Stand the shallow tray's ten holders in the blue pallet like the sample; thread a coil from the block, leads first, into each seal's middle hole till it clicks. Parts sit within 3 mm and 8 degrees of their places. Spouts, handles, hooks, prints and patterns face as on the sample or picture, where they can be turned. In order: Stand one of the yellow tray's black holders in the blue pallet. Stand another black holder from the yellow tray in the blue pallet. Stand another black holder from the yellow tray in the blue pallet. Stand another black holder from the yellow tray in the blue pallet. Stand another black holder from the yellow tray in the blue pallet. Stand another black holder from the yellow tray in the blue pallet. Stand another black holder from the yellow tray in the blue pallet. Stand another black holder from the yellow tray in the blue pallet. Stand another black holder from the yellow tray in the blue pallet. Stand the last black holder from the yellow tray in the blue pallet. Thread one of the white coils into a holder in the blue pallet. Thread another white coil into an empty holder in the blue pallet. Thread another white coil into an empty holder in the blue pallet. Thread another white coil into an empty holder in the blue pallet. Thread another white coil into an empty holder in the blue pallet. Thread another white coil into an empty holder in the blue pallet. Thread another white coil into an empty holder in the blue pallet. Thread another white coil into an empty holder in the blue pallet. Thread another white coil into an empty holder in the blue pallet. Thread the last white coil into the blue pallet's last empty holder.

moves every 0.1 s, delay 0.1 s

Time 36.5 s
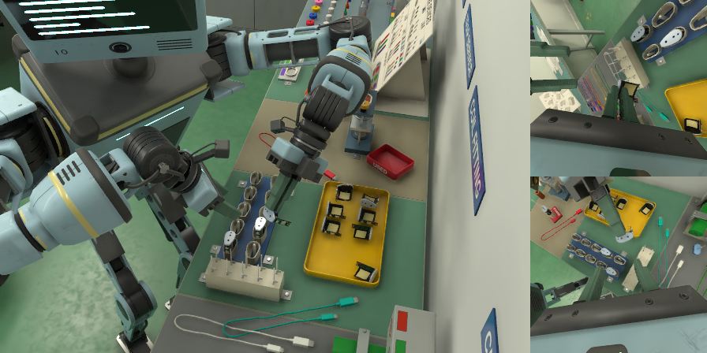C542 R486674421553578533551502414052e391653367 L501681426450570449565569532006e550648527

R509496494 L484487492498495509500
R507504500500500499500 L490492494
R504505502 L494495497
R502503502 L496497498
hold
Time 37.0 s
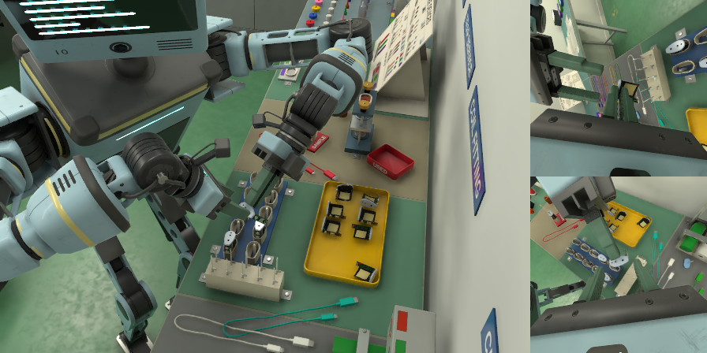C542 R490673419555576534553500415052e393654367 L493675422446563444554577534006e550647525

R501501500
hold
L500500500
hold
hold
R504507503
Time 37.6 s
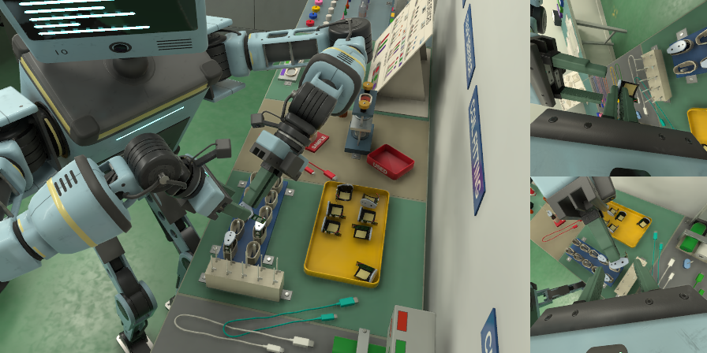C542 R490673419555576534553500415052e393654367 L493675422446563444554577534006e550647525

R507513505499499500500
R508514505e506501501
R507511503e507500502
R505507503499500500500
R504506502
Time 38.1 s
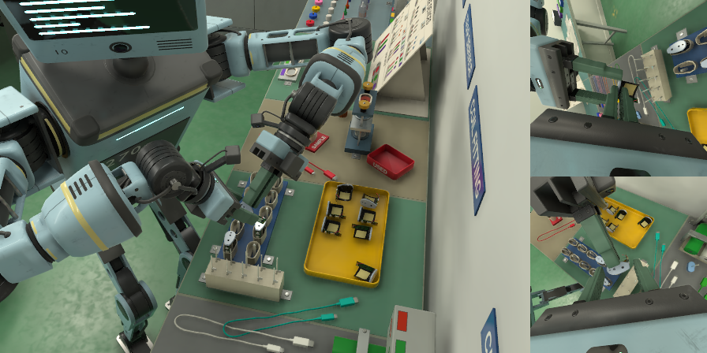C542 R493679422554577534554499416052e397655368 L493675422446563445554577534006e550647525

R503504501
R502502501500500500482
hold
hold
hold
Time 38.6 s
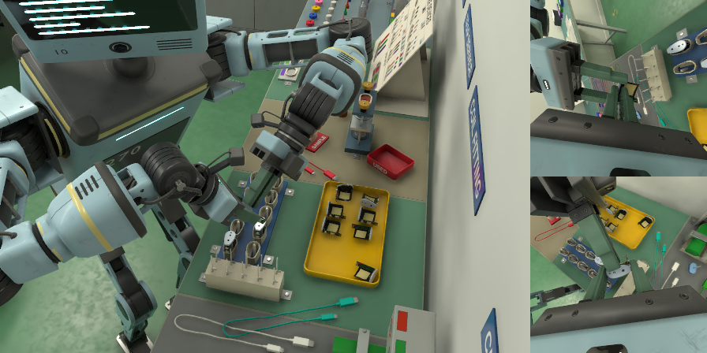C542 R494680422554577534554499416040e398656368 L493675422446563444554577534006e550647525

L500500500500500500511
R500500500500500500493
R500500500500500500504
hold
R499501499 L501499501
R496505497 L506494505
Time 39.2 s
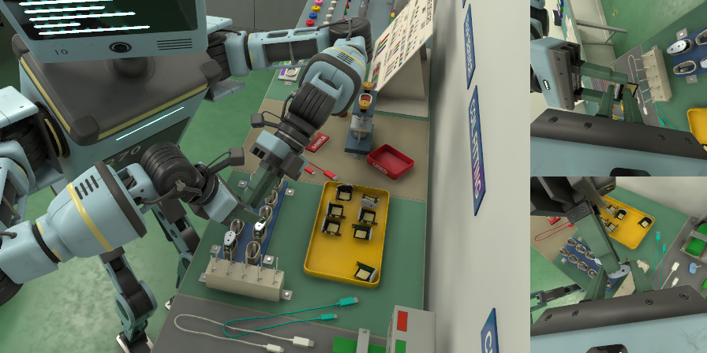C542 R494681422554577534554498416040e397656368 L494674423446563445554577534017e550647525

R494509495500501501500 L512490509500501499500
R495511498501503505500 L522495509500504493500
R498511505501506509500 L531503505500507487500e500497504
R502511511500510513500 L537513500501512482500e498495493
R503510513500513516500 L539520496502515478500
